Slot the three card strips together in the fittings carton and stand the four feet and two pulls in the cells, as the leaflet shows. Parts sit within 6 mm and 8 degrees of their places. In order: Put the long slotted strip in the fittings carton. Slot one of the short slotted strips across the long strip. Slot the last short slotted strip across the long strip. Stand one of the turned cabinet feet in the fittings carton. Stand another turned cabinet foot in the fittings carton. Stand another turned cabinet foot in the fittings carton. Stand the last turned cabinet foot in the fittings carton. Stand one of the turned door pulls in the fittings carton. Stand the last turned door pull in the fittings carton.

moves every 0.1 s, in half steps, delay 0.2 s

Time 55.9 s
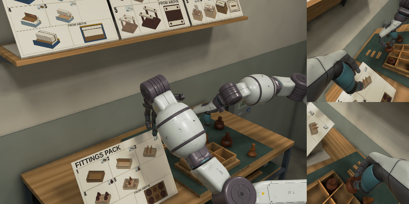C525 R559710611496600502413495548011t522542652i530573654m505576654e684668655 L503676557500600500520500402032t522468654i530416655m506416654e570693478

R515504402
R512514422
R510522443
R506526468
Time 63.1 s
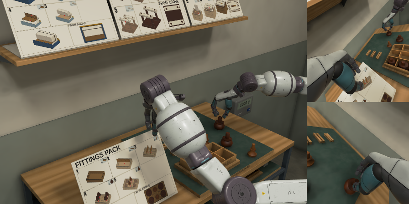C525 R600730692496600502412496548018t521539654i530579655m506577654e740687691 L503676557500600500520500402032t522468654i530416655m506416654e570693478

Rt500502499i500499499m500500499
R500502500t500506498i499498499m500499499
R500502500t501511497i499497499m500498499
Rt501509498i500496499m500497499
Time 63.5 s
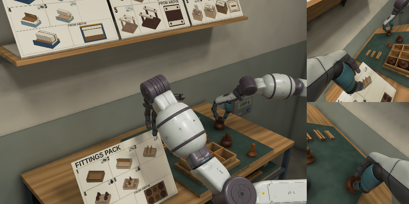C525 R600733692497600502412496548015t522540654i530574655m506576655e740688691 L503676557500600500520500402032t522468654i530416655m506416654e570693478

Ri500495499m500495499
Ri500495498
R500498500t500508497m500495498
R500490500
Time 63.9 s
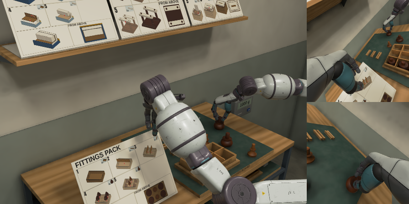C525 R600733692497600502412496548013t522542653i530574654m506576655e740688691 L503676557500600500520500402032t522468654i530416655m506416654e570693478

R499478496e498480497
R495462479
R488450457t500510498
R480448433
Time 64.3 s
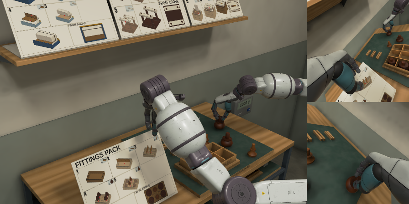C525 R600731692497600502412497548012t522542653i530574654m505575654e740687691 L503676557500600500520500402032t522468654i530416655m506416654e570693478

R475452415t499511497i500495498m501495498
R472460404500500500500t500512496i500494498
R470464401t500513496i500493498m501494498
R470472398
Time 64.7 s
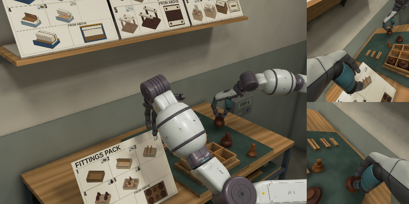C525 R596721679497600502412496548012t522543653i530574654m506576654e734680689 L503676557500600500520500402032t522468654i530416655m506416654e570693478

R470474398
R470476398e449468471
R470480398e446468467
R472482397
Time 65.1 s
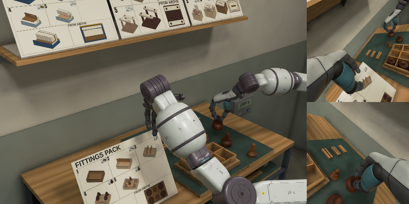C525 R589714656497600502412496548011t522543653i531573654m506576655e721673682 L503676557500600500520500402032t522468654i530416655m506416654e570693478

R472484397
R472490401
R474496410
R478504427
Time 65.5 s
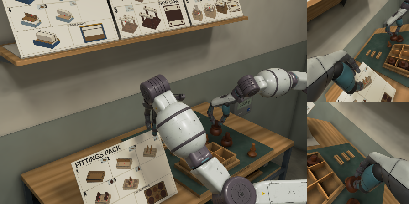C525 R584711637497600502412496548011t522543653i531573654m506576655e712669677 L503676557500600500520500402032t522468654i530416655m506416654e570693478

R484512445501500502500
R492518469
R498516487
R500512500
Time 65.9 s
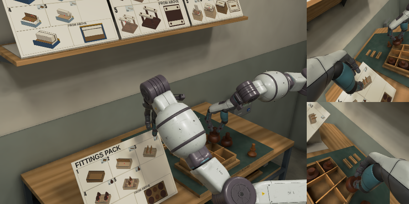C525 R579712620496600502412496548011t522543653i531573654m506576655e702667669 L503676557500600500520500402032t522468654i530416655m506416654e570693478

hold
Ri499494499m500493497
hold
R500500500
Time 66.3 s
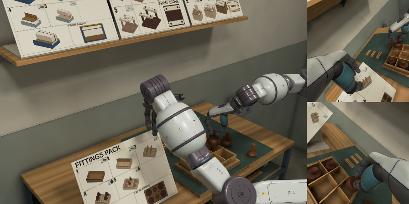C525 R579715619496600502412496548011t522543653i531573654m506576655e702668670 L503676557500600500520500402032t522468654i530416655m506416654e570693478

R500500500
hold
hold
R502510499500498503500t499512497m501493497
R502522499501498504500
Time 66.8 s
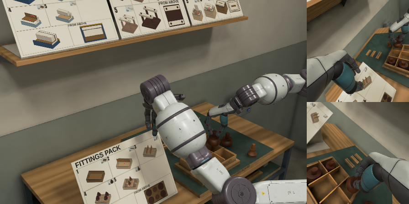C525 R579715619496600502412496548011t522543653i530573654m506576654e702668670 L503676557500600500520500402032t522468654i530416655m506416654e570693478

R502542499501500504500
R500556497501500504500
R502562499
R500556500t499511496i500496498
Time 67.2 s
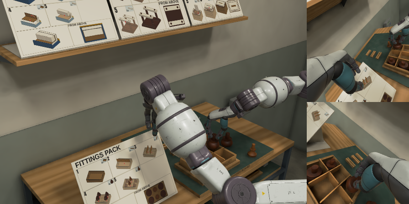C525 R579723619493600503412493547011t521543653i530573654m506576654e702672672 L503676557500600500520500402032t522468654i530416655m506416654e570693478

R500542500e498518504
R500526500t499510496e498508501
R500512500t500512497e500500500
R500506500i499495499
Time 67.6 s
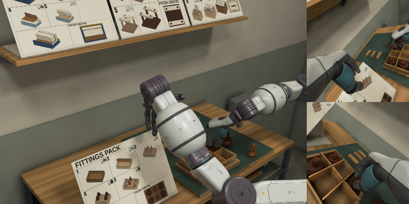C525 R579731619493600503412492547012t521542653i530573654m506576654e702676673 L503676557500600500520500402032t522468654i530416655m506416654e570693478

Rt500512497
R500504500m500492497
hold
Ri500494498
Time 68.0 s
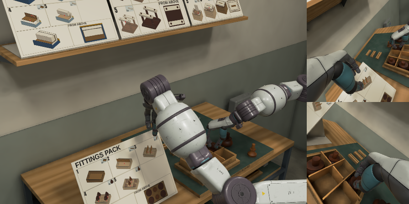C525 R579732619493600503412492547011t521543653i530574654m506576654e702676673 L503676557500600500520500402032t522468654i530416655m506416654e570693478

R500500500
hold
hold
hold
R500500500
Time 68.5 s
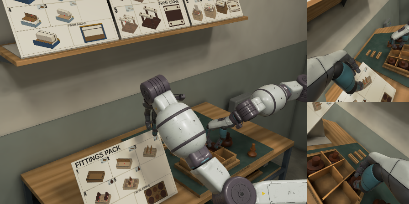C525 R579732619493600503412492547011t521543653i530573654m505576654e702676673 L503676557500600500520500402032t522468654i530416655m506416654e570693478

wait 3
Ri499495498
R500502500t500505498i500498499m500496498
R502504499t500499500i501500500m500501500
Ri500501500
R501500502
R500492500t500499500i500501500m500501500
R500482500t500498500i500502500m500501500
R500466500t500494500i500506500m500505500
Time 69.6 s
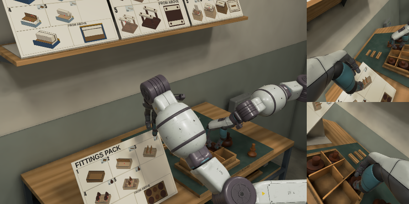C525 R579732619493600503412492547014t521541653i530575654m505578655e702677673 L503676557500600500520500402032t522468654i530416655m506416654e570693478

R502458503t500491500i500509500m500508500
R511462512t500492500
R522472526m501503500
R537480547499500498500
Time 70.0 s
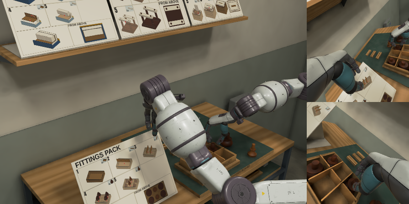C525 R580725620493600503412492547031t521533653i531583654m505585655e703673673 L503676557500600500520500402032t522468654i530416655m506416654e570693478

R552484564498500497500i499501500
R560488575
R562492578499502496500
R558498572
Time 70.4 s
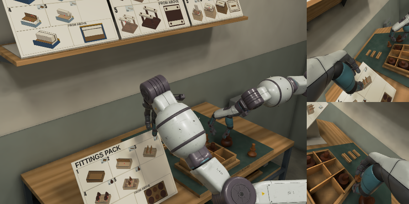C525 R590721632494600502412493547034t521531653i530585654m506586655e716673680 L503676557500600500520500402032t522468654i530416655m506416654e570693478

R551502562499500496500e563502525
R537508547
R526514533
R515518517
